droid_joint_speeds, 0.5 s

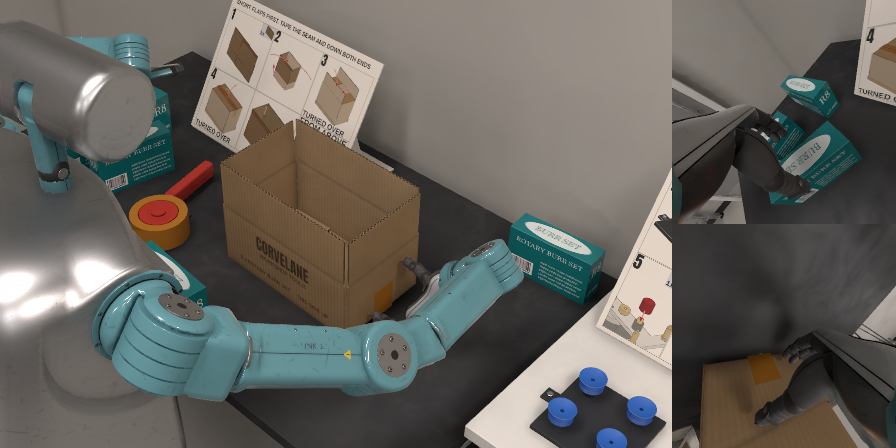R joints 65 16 -40 43 88 -99 139, 569 -103 854, 11 95 -30, -69 -15 -71, 86, tips 15 -4 125, 21 97 125, 4 97 125. L joints 84 79 -84 105 51 -96 112, 442 539 915, 0 0 -100, -8 -100 0, 72, tips 15 -3 125, 21 -90 125, 4 -91 125. Torso joints 272. Base. Camera -268 -963 1984, 49 60 -64, 77 -64 0

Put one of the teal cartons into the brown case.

[0.00, 0.00, 0.00, 0.00, 0.00, 0.00, 0.00, 0.10, 0.000, 0.000, 0.000, 0.000, 0.000, 0.000, 0.000, 0.000, 0.000, -0.17, -0.04, -0.06, -0.09, -0.08, 0.21, 0.11, 0.24, 0.000, 0.000, 0.000, 0.000, 0.000, 0.000, 0.000, 0.000, 0.000, 0.000, 0.000, 0.000, 0.000]
